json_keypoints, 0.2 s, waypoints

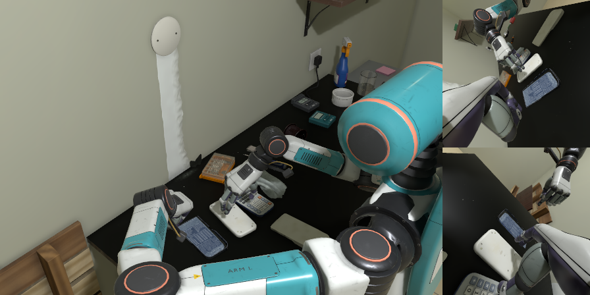R 513 -56 61, 19 -4 -98, 22 97 0, 85, tips 15 -2 122, 24 97 121, 7 98 123, -9 31 78, -18 32 70. L 549 167 119, 34 2 -94, -9 100 -1, 0, tips 22 -45 80, 18 -50 119, 6 -36 87, -9 -31 78, -20 -32 71. Camera -84 690 959, 54 -60 -59, -75 -66 -1
{"right": {"points": [490.1, -50.9, 178.9, 501.3, -106.6, 60.9, 524.6, -4.7, 61.4], "thumb": [15.2, -2.3, 122.3], "index": [23.9, 97.0, 121.2], "middle": [6.5, 97.5, 123.0], "ring": [-8.6, 31.2, 77.8], "little": [-18.2, 32.4, 70.2]}, "left": {"points": [508.7, 165.1, 232.3, 548.4, 177.0, 119.2, 550.2, 157.1, 119.5], "thumb": [21.6, -45.1, 79.7], "index": [17.8, -49.7, 119.3], "middle": [6.1, -36.1, 86.5], "ring": [-8.8, -31.4, 77.9], "little": [-19.6, -32.4, 71.0]}}

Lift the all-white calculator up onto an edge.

{"right": {"points": [477.9, -32.6, 176.3, 481.6, -87.7, 57.7, 506.6, 13.7, 57.3], "thumb": [15.4, -1.7, 122.3], "index": [23.9, 97.3, 121.8], "middle": [6.5, 96.8, 122.9], "ring": [-8.7, 31.2, 76.9], "little": [-18.1, 32.8, 70.6]}, "left": {"points": [508.9, 169.3, 236.6, 550.0, 180.1, 123.9, 550.2, 160.1, 123.8], "thumb": [20.9, -45.3, 79.5], "index": [17.9, -49.6, 118.9], "middle": [6.0, -36.4, 87.5], "ring": [-8.9, -31.4, 78.0], "little": [-18.6, -32.4, 71.1]}}
